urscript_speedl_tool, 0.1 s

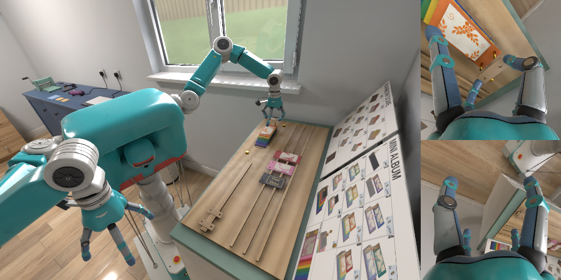R -258 403 253, -1 100 0, 80 1 60, 126, tips 0 -73 123, 72 0 123, 0 72 123, -72 0 123. L 269 532 939, 0 100 2, -84 -1 54, 55, tips 0 36 123, 90 0 114, 0 -32 123, -93 0 111. Base. Camera 611, -7 56 83, 99 13 0

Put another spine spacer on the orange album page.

speedl(in_tool([0.000, 0.000, 0.000, 0.00, 0.00, 0.00]), a=5) # right
rq_move(0) # right
set_thumb([0.000, 0.000, 0.000]) # right
set_index([0.000, 0.000, 0.000]) # right
set_middle([0.000, 0.000, 0.000]) # right
set_ring([0.000, 0.000, 0.000]) # right
speedl(in_tool([0.037, 0.003, 0.012, 0.05, 0.07, 0.09]), a=5) # left
rq_move(173) # left
set_thumb([0.000, 0.000, 0.000]) # left
set_index([0.000, 0.000, 0.000]) # left
set_middle([0.000, 0.000, 0.000]) # left
set_ring([0.000, 0.000, 0.000]) # left
set_base([0.000, 0.000, 0.00])
